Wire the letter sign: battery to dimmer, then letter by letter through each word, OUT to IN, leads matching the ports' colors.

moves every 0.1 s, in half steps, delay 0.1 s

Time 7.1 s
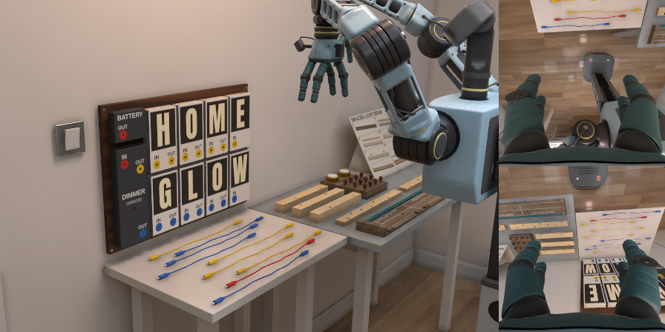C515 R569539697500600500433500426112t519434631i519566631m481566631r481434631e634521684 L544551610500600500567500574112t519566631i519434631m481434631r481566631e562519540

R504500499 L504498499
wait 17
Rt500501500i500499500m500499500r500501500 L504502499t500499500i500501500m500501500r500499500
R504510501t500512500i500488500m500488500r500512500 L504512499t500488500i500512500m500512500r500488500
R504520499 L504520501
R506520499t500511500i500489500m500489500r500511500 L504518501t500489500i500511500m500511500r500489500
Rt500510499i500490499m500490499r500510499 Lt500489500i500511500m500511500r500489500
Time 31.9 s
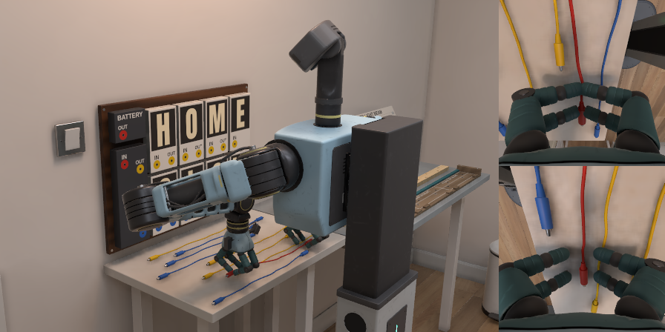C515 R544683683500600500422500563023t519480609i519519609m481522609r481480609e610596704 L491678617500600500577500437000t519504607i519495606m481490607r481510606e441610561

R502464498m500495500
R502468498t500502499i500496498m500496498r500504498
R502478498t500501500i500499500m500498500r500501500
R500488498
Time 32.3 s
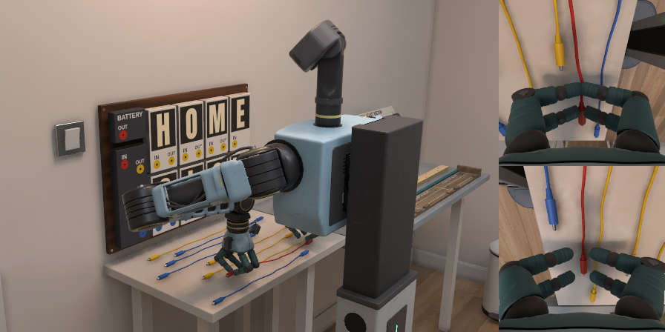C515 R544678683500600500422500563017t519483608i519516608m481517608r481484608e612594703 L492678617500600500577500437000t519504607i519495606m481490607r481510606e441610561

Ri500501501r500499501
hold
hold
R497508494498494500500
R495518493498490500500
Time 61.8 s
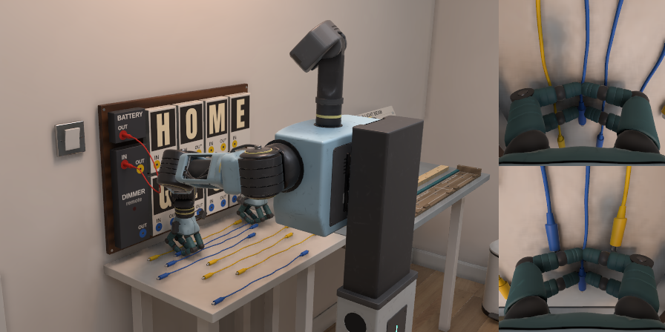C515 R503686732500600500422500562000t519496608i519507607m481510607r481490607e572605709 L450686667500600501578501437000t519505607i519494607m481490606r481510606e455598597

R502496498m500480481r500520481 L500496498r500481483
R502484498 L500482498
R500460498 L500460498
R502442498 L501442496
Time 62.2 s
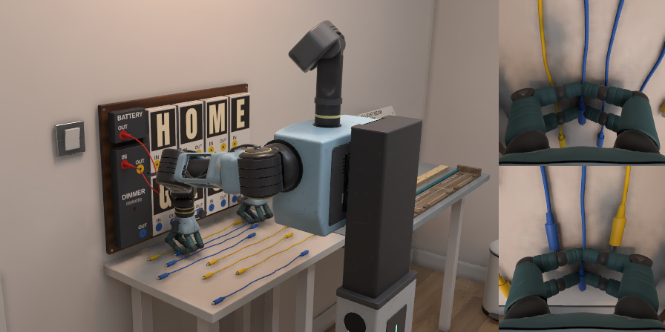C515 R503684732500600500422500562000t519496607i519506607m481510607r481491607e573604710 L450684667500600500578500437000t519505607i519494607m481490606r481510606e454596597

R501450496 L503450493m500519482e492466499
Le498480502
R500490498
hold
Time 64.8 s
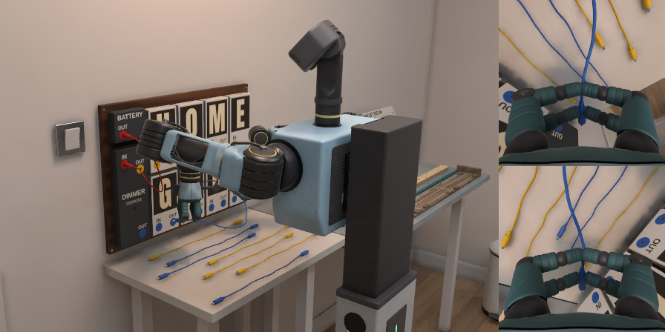C515 R493654702477597491403476499000t519496607i519506608m481510607r481491607e582595712 L454656653496599490518491402000t519504607i519495607m481490606r481510606e446577586

R463488443499456516500 L491494479494544501500e499488496
R465488443499456516500 L491492479494544501500e497492492
R463488443499456518500 L490492477492544501500e497494492
R463490445499458516500 L490492477492544499500
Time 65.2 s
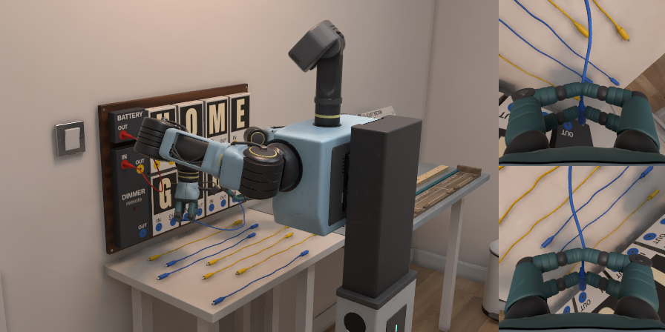C515 R486652692471594483409467474000t519496607i519506608m481510607r481491607e578596712 L452655650493599488491488401000t519504607i519495607m481490606r481510606e445575584

R461490445499458516500 L488492478492544499500
R461490447499458516500 L489494479492544501500
R460490454499458516500 L484504486494544501500
R460492464499460516500 L477518493494542501500
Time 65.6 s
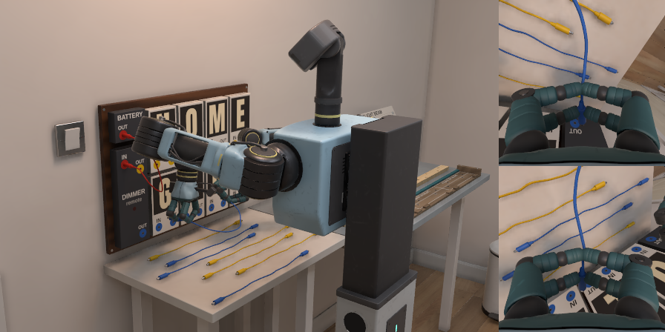C515 R479651683467591474422459453000t519496607i519506608m481510607r481491607e572598711 L450654646489598486465483408000t519504607i519495607m481490606r481510606e444575582

R458494478499462516500 L464538506494538501500
R454496491498466514500 L456556517494534501500
R456498503500472512500 L451566524496528501500e513546534
R461498508500478510500 L453568525496524501500e517546534
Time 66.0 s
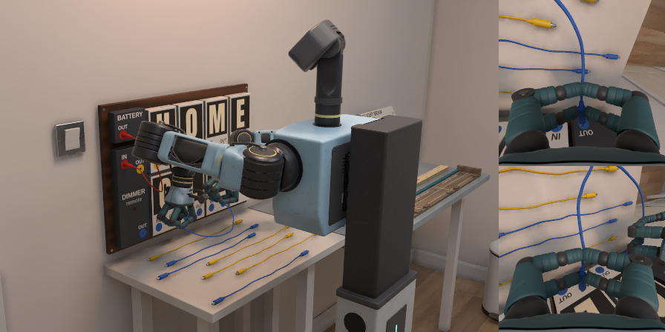C515 R472650680466588466439452438000t519496607i519506608m481510607r481491607e565600709 L444661648486598485445480419000t519504607i519495607m481490606r481510606e445581585

R475498508499486506500 L466548517e516532528
L485524508500508502500
hold
hold
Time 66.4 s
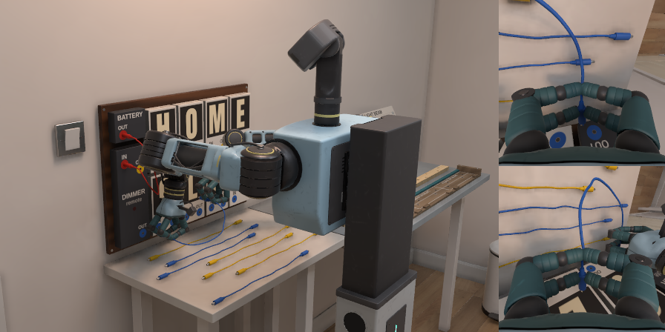C515 R467650681466586462445449433000t519496607i519506608m481510607r481491607e562601709 L438668651485598484439478424000t519504607i519495607m481490606r481510606e447584589

hold
hold
R500500498 L500500498
hold
L500500500
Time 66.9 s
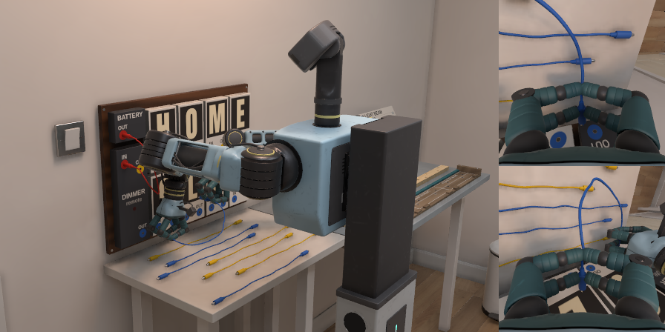C515 R467650681466586462445449433000t519496607i519506608m481510607r481491607e562601709 L438668651484598485439479424000t519504607i519495607m481490606r481510606e447584589

hold
hold
hold
L489500492502502500500
L477500485502504498500
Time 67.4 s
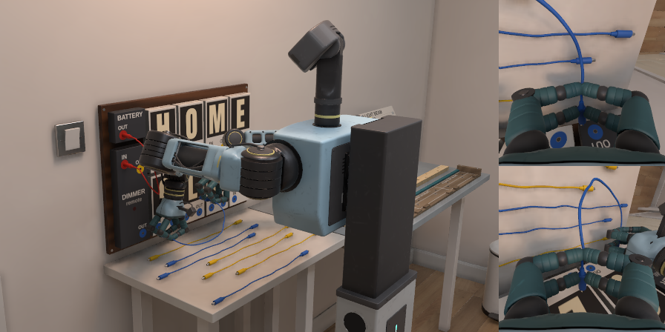C515 R467650681466586462445449433000t519496607i519506608m481510607r481491607e562601709 L438669651484598485438479424000t519504607i519495607m481490606r481510606e447584589

L469500483
L467500485500504498500
L470500492
L475500498
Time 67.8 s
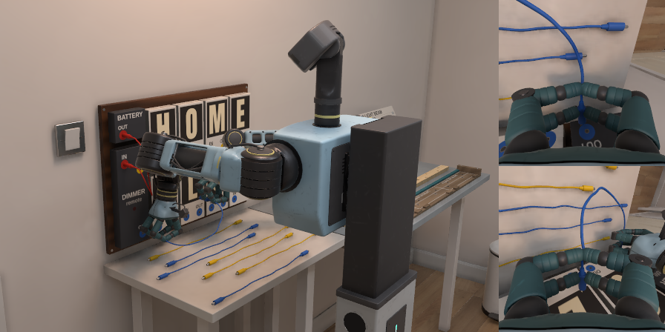C515 R467650681466586463445450433000t519496607i519506608m481510607r481491607e562601709 L432669649486598486436480426000t519504607i519495607m481490606r481510606e445585586

L483498505
L485498506
L487498508500500502500
L487498510503502504500
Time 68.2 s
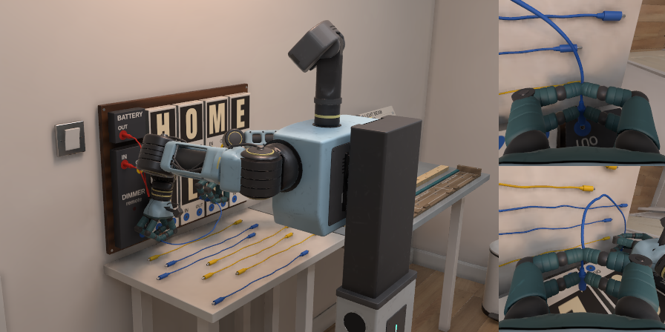C515 R467650681466586463445450433000t519496607i519506608m481510607r481491607e562601709 L429669650485598486436480426000t519504607i519495607m481490606r481510606e446586587

L485498510
L485498510505502503500
L482498513505500503500
L480498515503500504500
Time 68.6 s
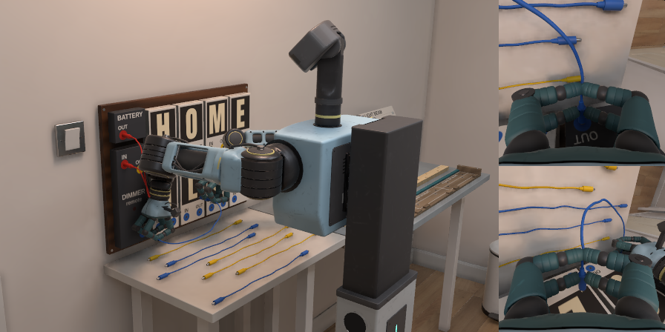C515 R467649681466586463445450433000t519496607i519506608m481510607r481491607e562601709 L427669652483598488436480426000t519504607i519495607m481490606r481510606e447587588

Rt500513488 L482498513503500504500
Lr500481482
hold
hold
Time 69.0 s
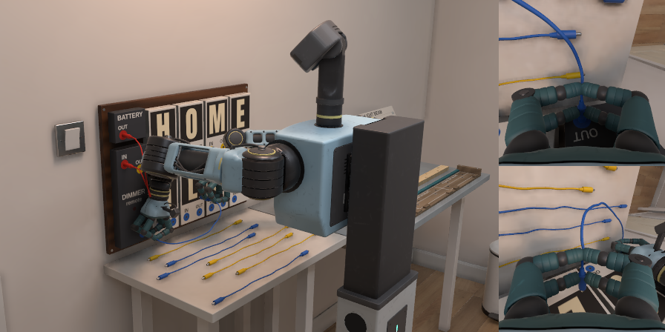C515 R468649680466586463445450433000t519496607i519506608m481510607r481491607e562601708 L426669653482598489436479426000t519504607i519495607m481490606r481510606e447588589

L498498500
L503498495i500519481
L505498495t500493493i500513488m500514488r500486488
Lt500504499i500500497m500502497r500498497
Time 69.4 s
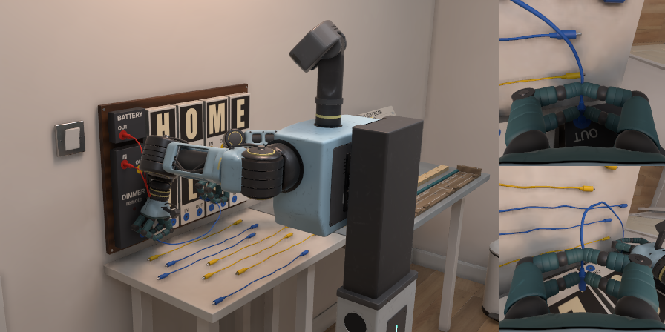C515 R467650681466586462445450433000t519496607i519506608m481510607r481491607e562601709 L427669652482598489436479426000t519504607i519495607m481490606r481510606e446587588

Lt500512502i500489502m500493502r500507502
Lt500513503i500486503m500492503r500508503
Lt500512503i500486504m500491503r500508503
Lt500505501i500492502m500495502r500505502
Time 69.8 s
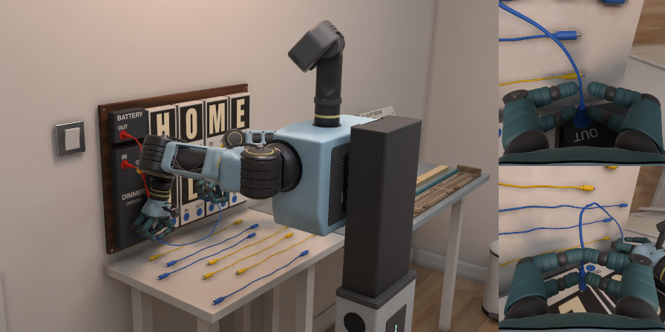C515 R467650681466586463445449433000t519496607i519506608m481510607r481491607e562601709 L427669652482598489436479426018t519517609i519484609m481483609r481517609e446587588

Lt500501500i500498501r500502501
Lt500505500i500495500m500494500r500506500
L502492498t500505500
L504482499
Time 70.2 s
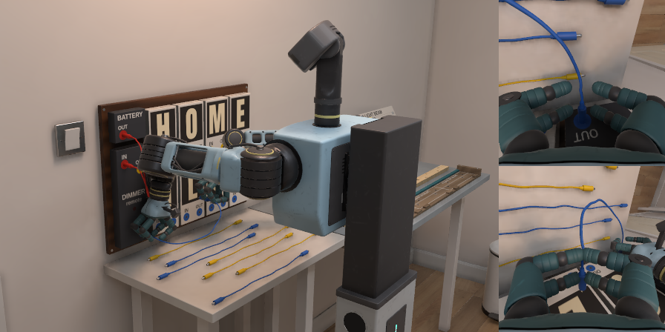C515 R467650681466586463445449433000t519496607i519506608m481510607r481491607e562601709 L427669652482598489436479426028t519522609i519478609m481478609r481522610e446587588

L512464498e500478500
L523450492e495468493
L549444466500494500500e485452468
L576444440502486498500e478444449
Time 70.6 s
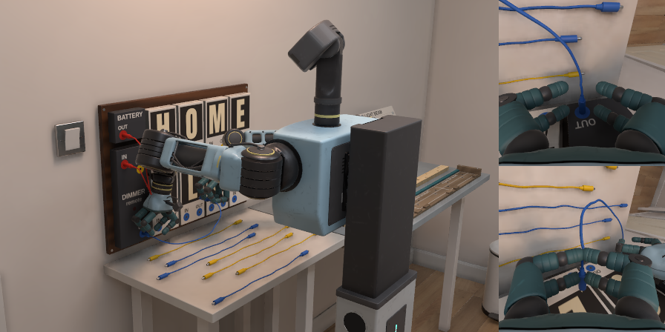C515 R467650681466586462445449433000t519496607i519506608m481510607r481491607e562601709 L431661651482598489437479425032t519524609i519476609m481476609r481524609e445581585

L593448419502480498500
R499500496 L599450410502478498500t500495500i500505500m500505500r500495500
R488512486502500500500 L600458403502476498500
R472528474 L598468400502472498500t500495500i500505500m500505500r500495500e486466435
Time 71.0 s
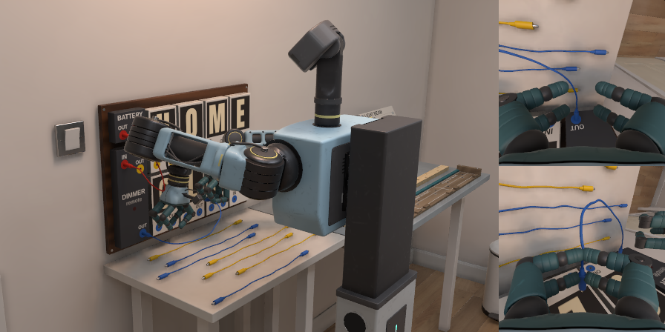C515 R467650680466586463445450433000t519496607i519506608m481510607r481491607e562601708 L447653637483598489446481418026t519521609i519479609m481478609r481521609e441572573

R455546458 L591480395504468497500t500499499i500501499m500501499r500499499e488474433
R443558448 L582490390504466497500t500496497i500506496m500506496r500494496e490482433
R436566439 L563498383503466495500t500499500i500501500m500501500r500499500e489492419
R434568437 L540500380503468495500t500496498i500506497m500506497r500494497
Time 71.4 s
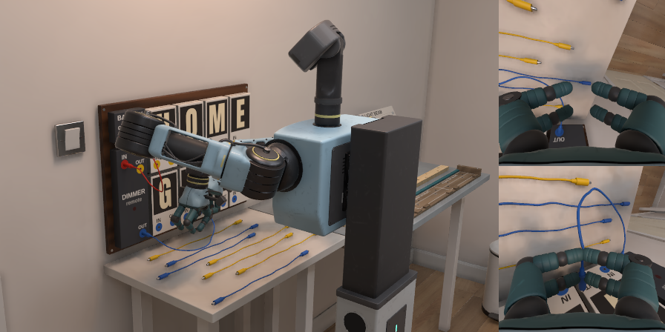C515 R458660673467587463445450433000t519496607i519506608m481510607r481491607e552605704 L461650619486598489462485409018t519517608i519483607m481483607r481517607e439568560

R436564441 L520500383502470498500t500493496i500510494m500510494r500490494
R446556450 L506500396502474498500t500501501i500499501m500499501r500501501
R464536465 L501500431t500502503i500497503m500497503r500503503
L501500465t500504503
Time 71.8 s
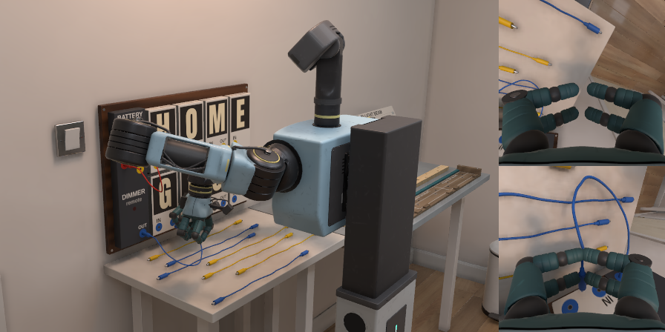C515 R448670664467587463445450433000t519496607i519506608m481510607r481491607e541610696 L463651601489599490476487404013t519516608i519486607m481485607r481514607e439569543

hold
L504500499498498500500m500499501
hold
hold
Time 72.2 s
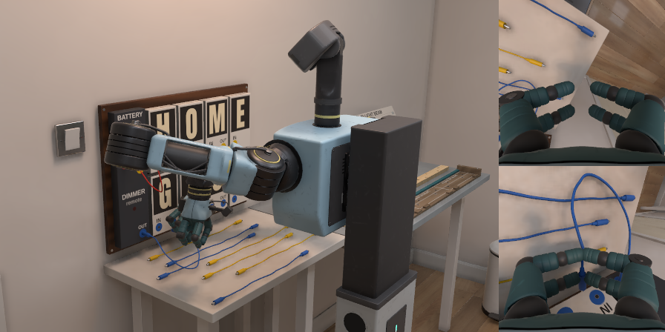C515 R447670663466587463445450433000t519496607i519506608m481510607r481491607e541611695 L463651600489599489478487403018t519517609i519483609m481483609r481517609e439569542

hold
hold
L502498500
R502500502
R503500504 L504498501
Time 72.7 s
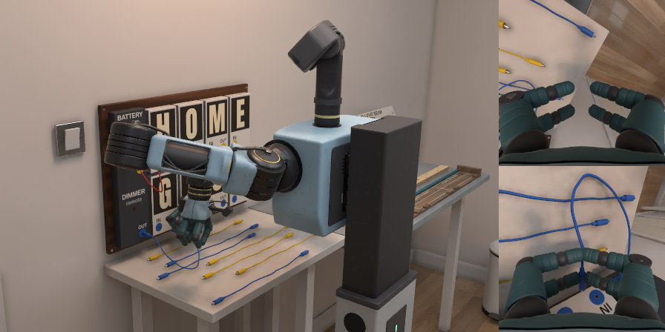C515 R447670663466587463445450433000t519496607i519506608m481510607r481491607e541611695 L463651600489599489478486403018t519517609i519483609m481483609r481517609e439569542

Re496492501
hold
L502498500
hold
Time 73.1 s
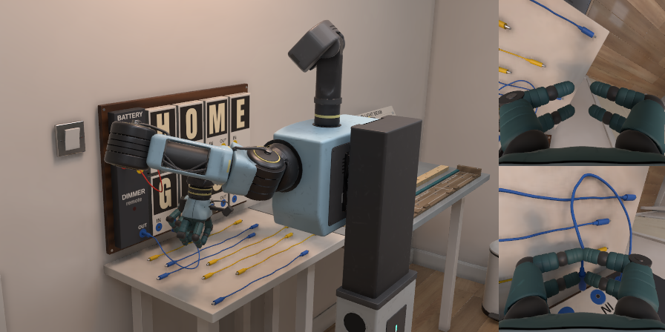C515 R447670664466587463445450433000t519496607i519506608m481510607r481491607e540610696 L464651600489599489478486403018t519517609i519483609m481483609r481517609e439569542

hold
R494494489
R485490480
R474488478
R471488482
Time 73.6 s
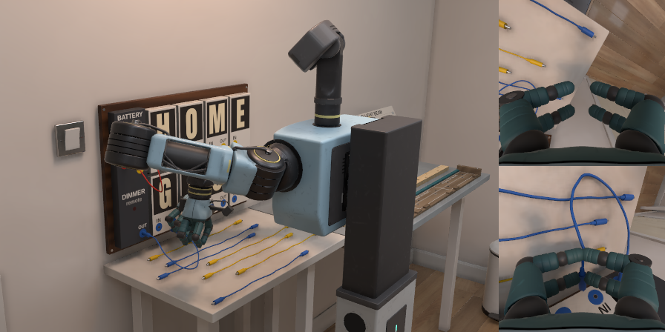C515 R445670662466587463445450433000t519496607i519506608m481510607r481491607e538609694 L464650600489599489478486403018t519517609i519483609m481483609r481517609e439569542

R472490490
R478494499500500500500
R485496506
R487498510
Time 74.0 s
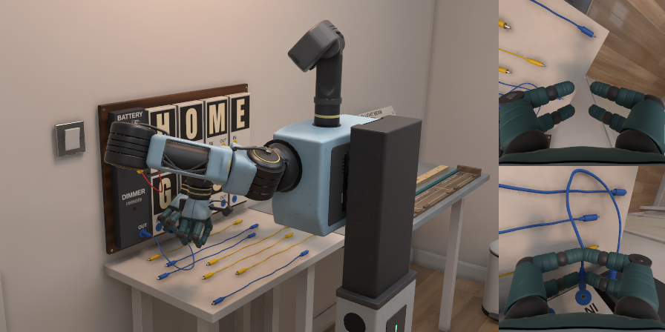C515 R440668660467587463445450433000t519496607i519506608m481510607r481491607e534609690 L463650600489599489478487403018t519517609i519483609m481483609r481517609e439569542

R488498512
R488498512502502502500
R488498514503502504500
R488498514503502504500
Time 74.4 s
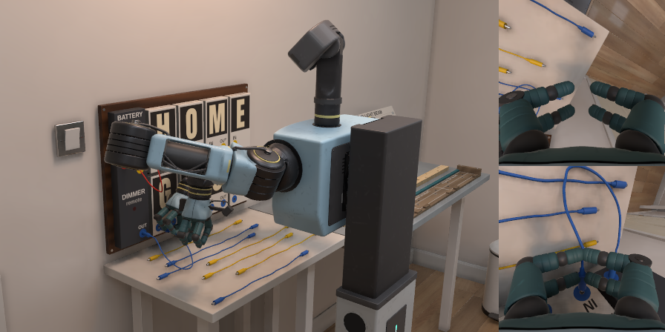C515 R438668662466587463445450433000t519496607i519506608m481510607r481491607e532608689 L464650600489599489478487403018t519517609i519483609m481483609r481517609e439569542

R486496516503502504500
R483496519503502504500
hold
hold
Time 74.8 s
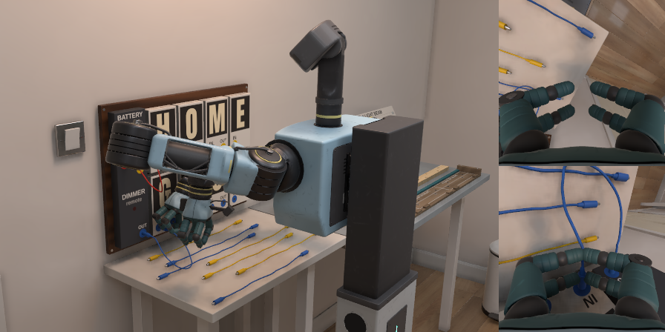C515 R436668664465587465445450433000t519496607i519506608m481510607r481490607e531608687 L464650600489599489478487403018t519517609i519483609m481483609r481517609e439569542

R492498511
hold
hold
hold
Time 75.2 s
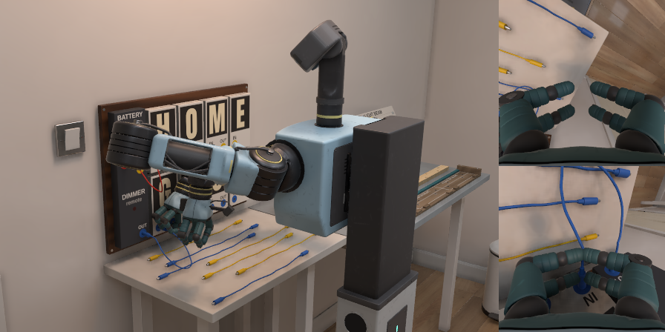C515 R436668664464587465446450433000t519496607i519506608m481510607r481490607e531609687 L464650600489599489478487403018t519517609i519483609m481483609r481517609e439569542

R498498502
R506498497i500480479
R507498495t500507492i500486486m500486487r500515487
Rt500496499i500500497m500497497r500503497
Rt500487502i500511501m500507502r500493502
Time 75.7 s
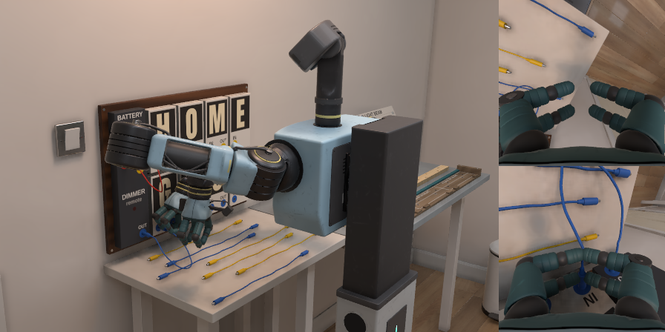C515 R436668664464587466445450433000t519496607i519506607m481510607r481490607e532609689 L463651601489599489478486403018t519517609i519483609m481483609r481517609e439569542

Rt500486502i500513502m500508502r500491502
Rt500487502i500514502m500508502r500491502
Rt500495501i500507501r500494501
Rt500499500i500502500m500502500r500498500
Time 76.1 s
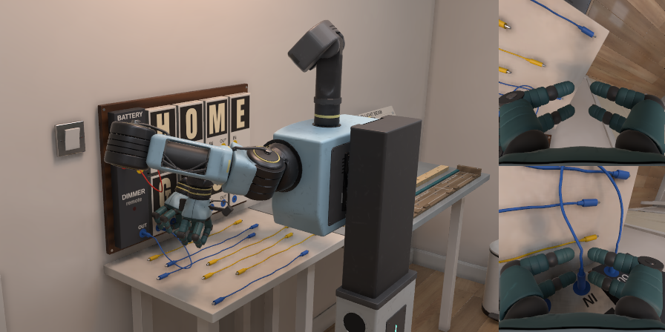C515 R437668663464587465445450433021t519481609i519518609m481518609r481482609e532609689 L464650600489599489478487403018t519517609i519483609m481483609r481517609e439569542

Rt500496500i500505500m500506500r500495500
R505492503
R509482505
R520468509t500498500
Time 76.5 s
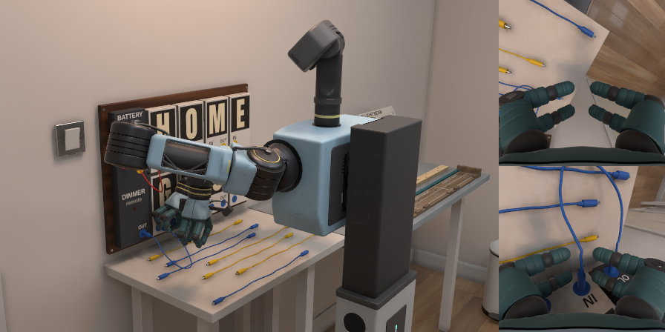C515 R437668664464587465445450433029t519477609i519523609m481523609r481478609e533608689 L463650600489599489478487403018t519517609i519483609m481483609r481517609e439569542

R535458507500504500500t500505500i500495500m500495500r500505500
R566458496499514494500t500505500i500495500m500495500r500505500e553476553
R599464483498528490500t500505500i500495500m500495500r500505500
R619470471500538486500t500502499i500497499m500497499r500503499
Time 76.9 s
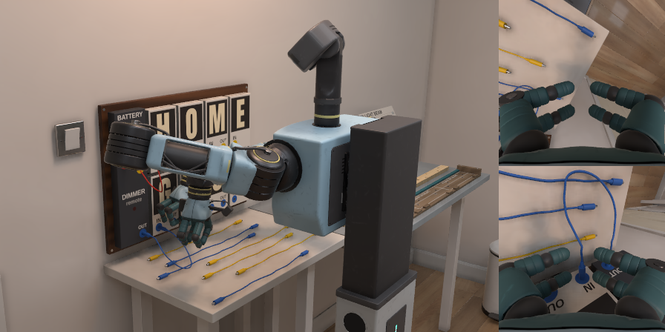C515 R444661664463587467441451435023t519481609i519520609m481520609r481480609e541605698 L463651600489599489478487403018t519517609i519483609m481483609r481517609e439569542

R626472464500542484500t500506497i500491495m500491495r500509495
R623474459499542482500t500502499i500496498m500496498r500504498
R618474453497542480500t500506497i500491495m500491495r500509495
R613476448497544480500t500498502i500503503m500503503r500497503
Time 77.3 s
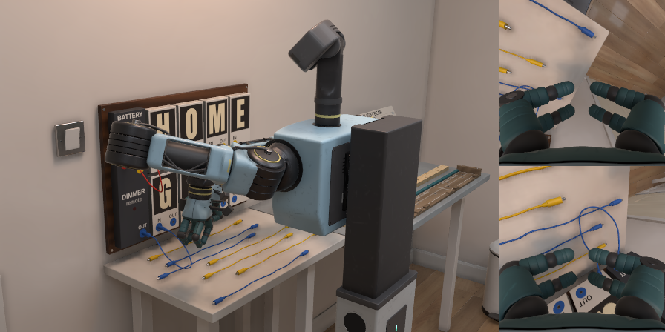C515 R465656658464590476423457452013t519485607i519514606m481514606r481486606e554601706 L464650600489599489478487403018t519517609i519483609m481483609r481517609e439569542

R608476443497544480500e528484514
R606476441499544482500
R602476442499544482500
R595480445499540482500
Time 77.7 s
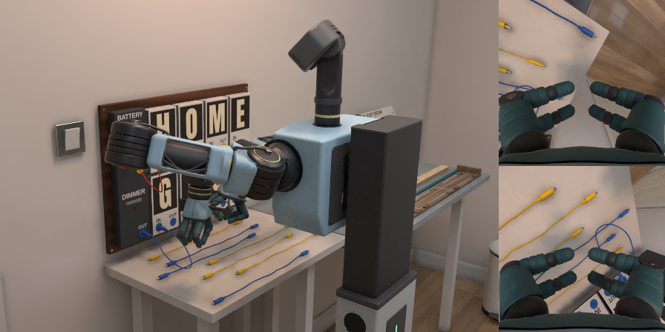C515 R483652649468594484410465475017t519483609i519516609m481516609r481484609e559599708 L464650600489599489478486403018t519517609i519483609m481483609r481517609e439569542

R580482453500534484500
R554488467500522488500
R528494484499512494500
hold
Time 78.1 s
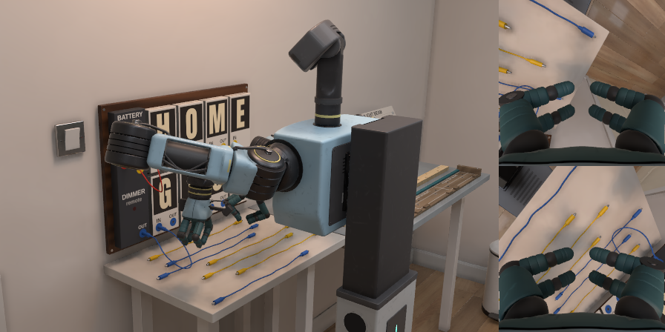C515 R495649642473596490404472492018t519483609i519517609m481517609r481483609e558599708 L464650600489599489478486403018t519517609i519483609m481483609r481517609e439569542

hold
hold
B500499500
B502490500
